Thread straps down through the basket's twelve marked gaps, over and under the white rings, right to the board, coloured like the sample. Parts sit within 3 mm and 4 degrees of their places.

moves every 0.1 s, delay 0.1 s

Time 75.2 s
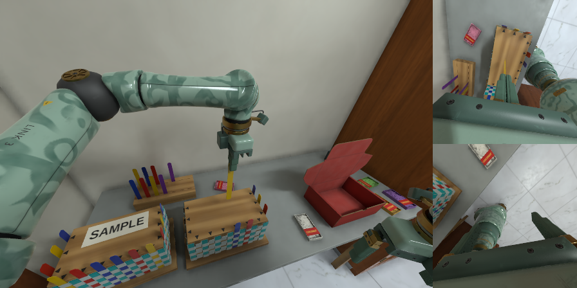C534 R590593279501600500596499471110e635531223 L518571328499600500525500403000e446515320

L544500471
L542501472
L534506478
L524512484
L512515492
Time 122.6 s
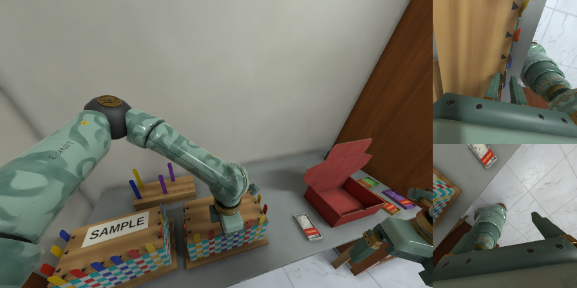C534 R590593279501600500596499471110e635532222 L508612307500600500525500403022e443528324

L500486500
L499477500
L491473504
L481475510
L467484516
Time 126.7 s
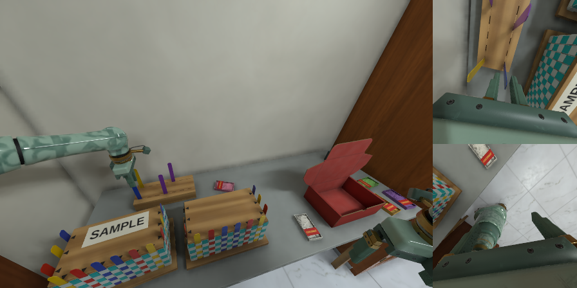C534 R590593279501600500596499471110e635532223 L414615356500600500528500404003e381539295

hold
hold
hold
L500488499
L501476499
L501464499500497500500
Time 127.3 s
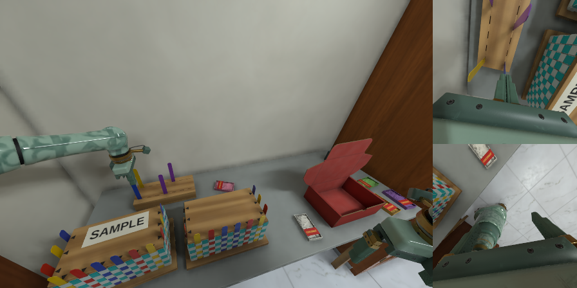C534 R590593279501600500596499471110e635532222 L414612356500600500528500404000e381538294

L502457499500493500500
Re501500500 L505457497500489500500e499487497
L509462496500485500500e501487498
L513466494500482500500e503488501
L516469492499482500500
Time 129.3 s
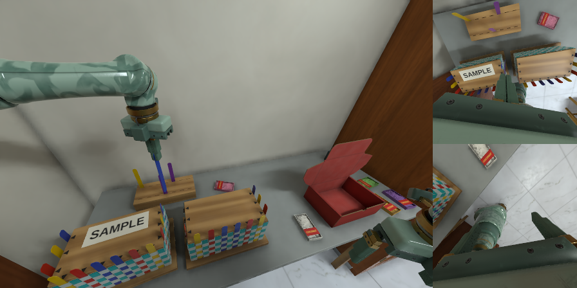C534 R590593279501600500596499471110e635531223 L460565334499600500600501492000e397508301

L528511485500482499500
L519520490500482499500
L511527495500483499500
L504525497500489499500
L501517499
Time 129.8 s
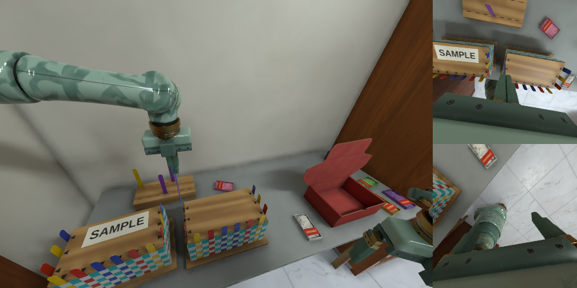C534 R590593279501600500596499471110e635531223 L471575328499600500597501524000e404506305

L499510499
L499505500
L500502500
hold
hold
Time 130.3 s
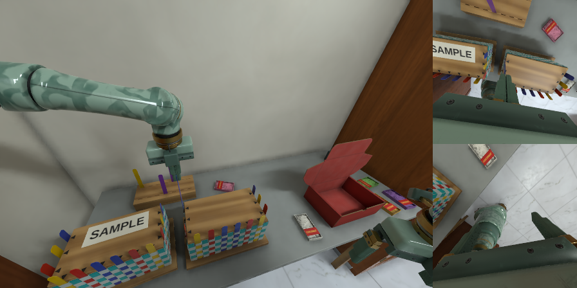C534 R590593279501600500596499471110e635531222 L471579328500600500597500526000e404508306

hold
L499500499
L500502498
L501504498
L501505499
L500505500
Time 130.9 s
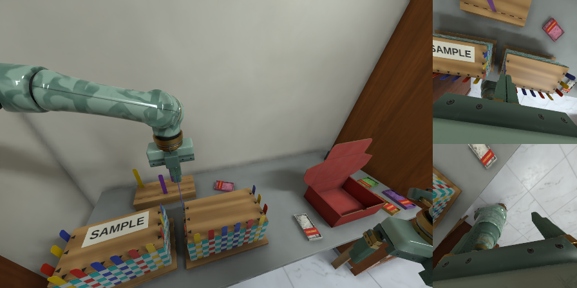C534 R590593279501600500596499471110e635531223 L472580328500600500597500526000e404508306

L500505500
L501505500
L501505499
L500505500
L499504500
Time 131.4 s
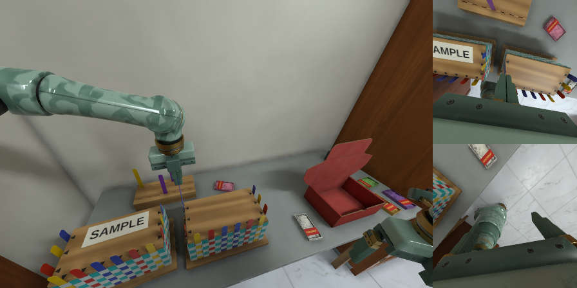C534 R590593279501600500596499471110e635531223 L472583328500600500597500526000e405510307

hold
L500500499
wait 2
L500511499
L500524499e501517508
L500537500e500528512
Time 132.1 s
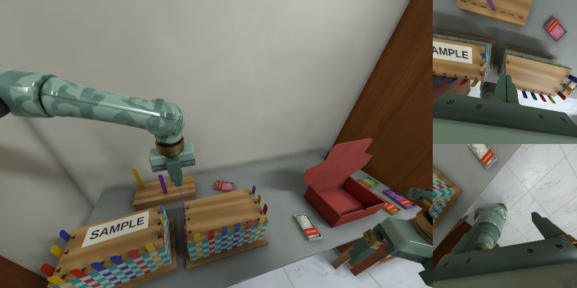C534 R590593279501600500596499471110e635532223 L472587328500600500597500526000e405513309

L499545500
L499546499
L500541499500500500500
L500530498
L500519498
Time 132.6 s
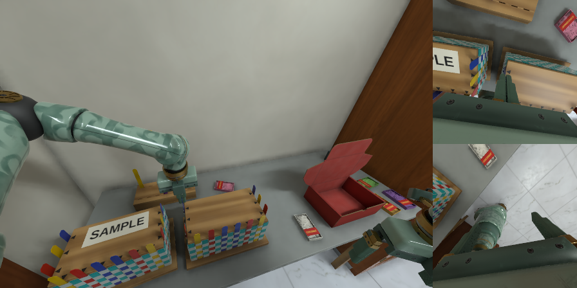C534 R590593279501600500596499471110e635531222 L472609328500600500597500526001e407526314

L500510498
L500505498
hold
hold
L500500498499500500522
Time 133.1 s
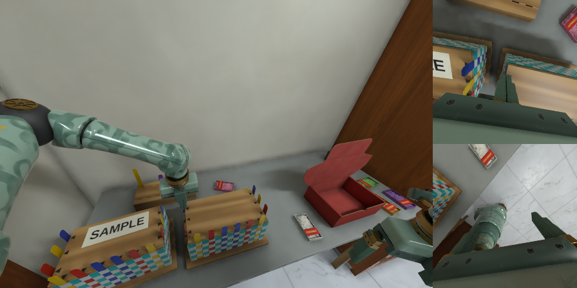C534 R590593279501600500596499471110e635531222 L472613328500600501597500525000e407527315

hold
L500497499
L499494500
L499486500500501500500
L499477500500503500500
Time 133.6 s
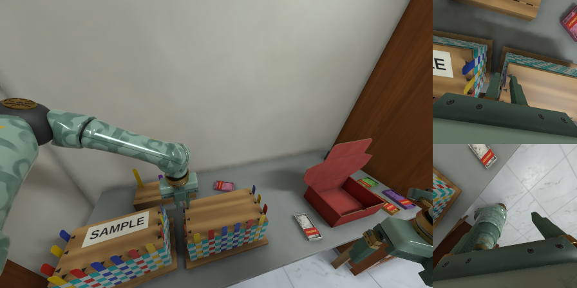C534 R590593279501600500596499471110e635531223 L472611328500600500597500525022e407526314

L497470502500509500500
L492468505500515500500
L484474511500518500500
L476484517500519500500
L471493520500519500500
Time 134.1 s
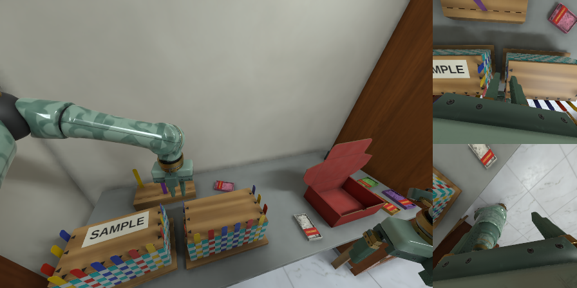C534 R590593279501600500596499471110e635532223 L467597332500600500600500502022e399523309

L470498521500518500500
L470500521500518501500
L470500521500519501500
L469500521500519500500
L469500521500518500500
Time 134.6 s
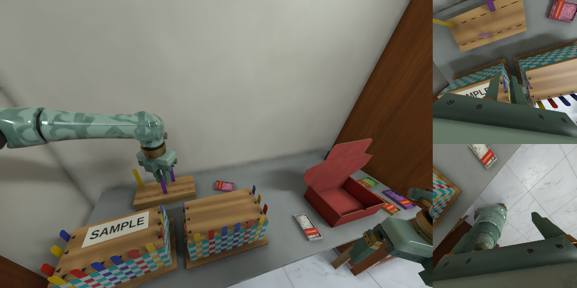C534 R590593279501600500596499471110e635532223 L451596343500600500595500468022e390528303

L469500521500518501500
L470500521500519501500
L470499522501519500500
L470500521501518500500
L469500521500518500500
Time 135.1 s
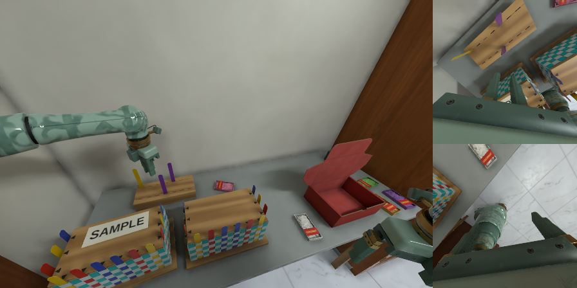C534 R590593279501600500596499471110e635531222 L434596355501600500578499438022e386532300

L469500521500519501500
L470499521501519501500
L470500521501519500500
L470502521500518500500
L472505520500518501500e506502506
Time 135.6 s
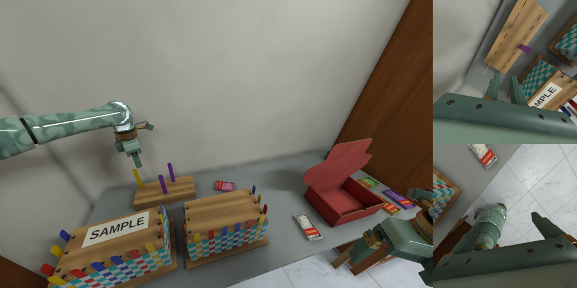C534 R590593279501600500596499471110e635532223 L418596366501600500552499415022e387535301

L478515515501519501500e506503507
L486522510501518500500e504509505
L493520505501511500500e503508504
L498513501
L501506500
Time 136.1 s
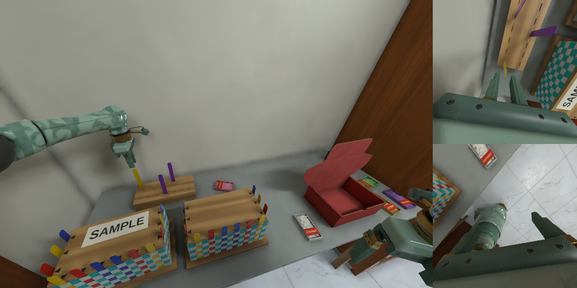C534 R590593279501600500596499471110e635531222 L409605372500600500528500404022e389538303

L501503499
hold
hold
L499506499
L499513498
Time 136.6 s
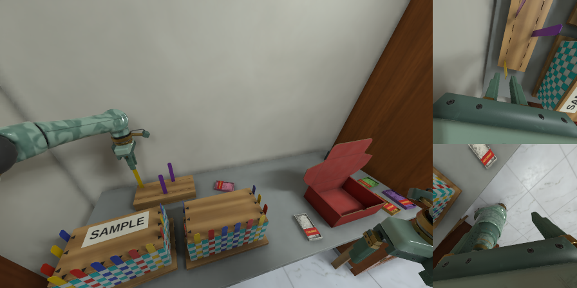C534 R590593279501600500596499471110e635531222 L409606372500600500528500404022e389538303

L500517498
L500518499
L500514500
L500508500
L500503500500500500500
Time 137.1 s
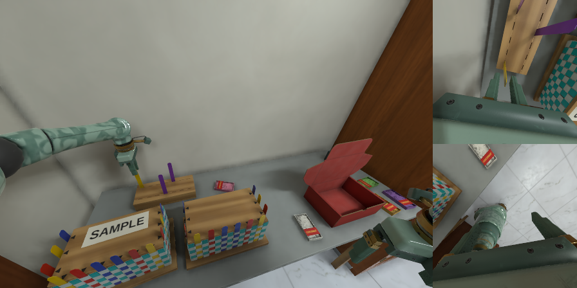C534 R590593279501600500596499471110e635531222 L409615372500600500528500404022e390541304

hold
hold
L500499499500500500478
hold
hold
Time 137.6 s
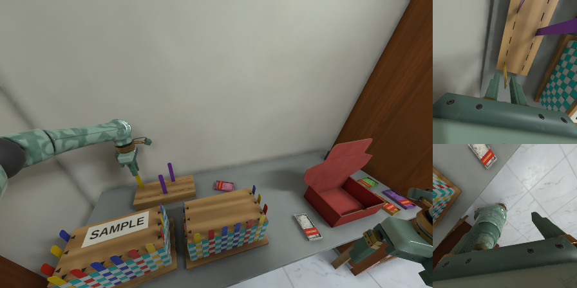C534 R590593279501600500596499471110e635531222 L409615372500600500528500404003e390541304

hold
hold
hold
L500489499
L500476499
L501462499499497500500
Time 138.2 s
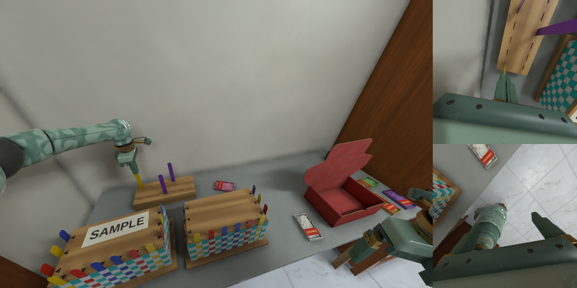C534 R590593279501600500596499471110e635531222 L409612372500600500528500404000e389540303

L502454498499493500500
L504452496500488500500
L508455493500485500500
Re501500500 L514459489500483500500e498481495
L518462486500482500500
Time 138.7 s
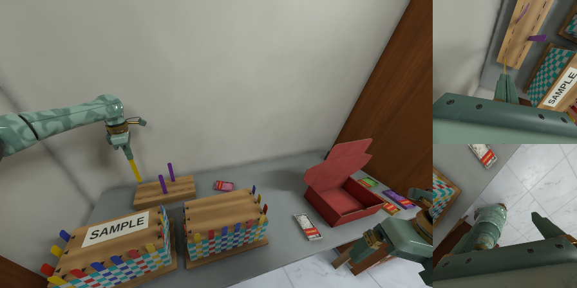C534 R590593279501600500596499471110e635532223 L412589370500600500545500411000e387531301

L522465482500481500500
L525469479499481500500
L527472477499482500500
L529475476499482500500
L531479474499482500500
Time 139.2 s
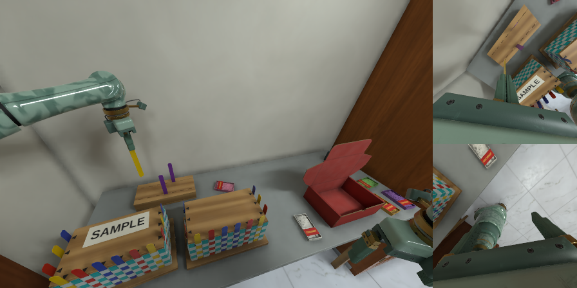C534 R590594279501600500596499471110e635532223 L425572360500600501573501431000e386524298

L534483472500482499500
L535489471500482499500e504486498
L535494471499481500500e506484499
L535497471499481500500
L536498470499482499500
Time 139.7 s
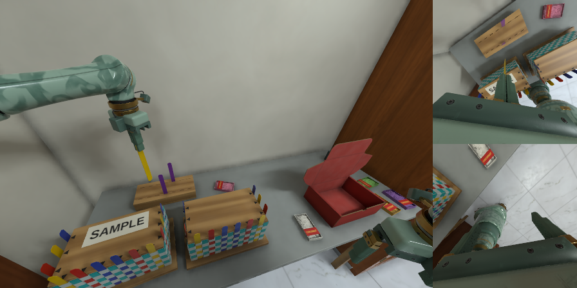C534 R590593279501600500596499471110e635532222 L442565345499600501592501460000e388516297

L536500470499482499500
L536500471500482499500
L536501471500482500500
L536501470499482499500
L535505470499482499500
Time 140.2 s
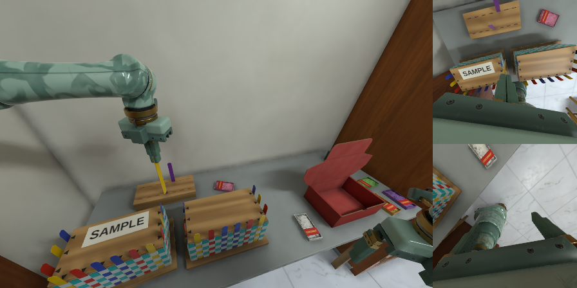C534 R590593279501600500596499471110e635532223 L461565329499600501600501492000e396507299

L533511472500481499500
L526522479500481499500
L517529486499483499500
L508525493499490499500
L502517497
